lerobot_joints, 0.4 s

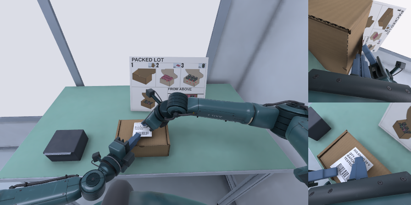R joints 60 42 -78 110 -127 53 23, 489 -60 118, 41 46 -79, 73 -68 -1, 0. L joints 46 38 -96 115 134 42 -166, 428 -19 114, 74 -65 -18, 19 -4 98, 0. Torso joints 486. Base. Camera 111 -18 571, 73 -16 -67, -21 -98 0
{"right_j1.pos": 60.1, "right_j2.pos": 42.0, "right_j3.pos": -78.2, "right_j4.pos": 109.8, "right_j5.pos": -126.8, "right_j6.pos": 53.2, "right_j7.pos": 23.3, "right_grip.pos": 0, "left_j1.pos": 46.2, "left_j2.pos": 37.7, "left_j3.pos": -96.3, "left_j4.pos": 114.9, "left_j5.pos": 134.5, "left_j6.pos": 42.4, "left_j7.pos": -166.5, "left_grip.pos": 0, "t1.pos": 486.3, "forward.pos": 0.0, "left.pos": 0.0, "turn_left.pos": 0.0}

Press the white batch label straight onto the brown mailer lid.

{"right_j1.pos": 58.4, "right_j2.pos": 41.0, "right_j3.pos": -78.8, "right_j4.pos": 108.1, "right_j5.pos": -128.8, "right_j6.pos": 51.6, "right_j7.pos": 23.3, "right_grip.pos": 0, "left_j1.pos": 46.4, "left_j2.pos": 37.9, "left_j3.pos": -96.3, "left_j4.pos": 114.7, "left_j5.pos": 134.6, "left_j6.pos": 41.7, "left_j7.pos": -166.4, "left_grip.pos": 12, "t1.pos": 486.1, "forward.pos": 0.0, "left.pos": 0.0, "turn_left.pos": 0.0}
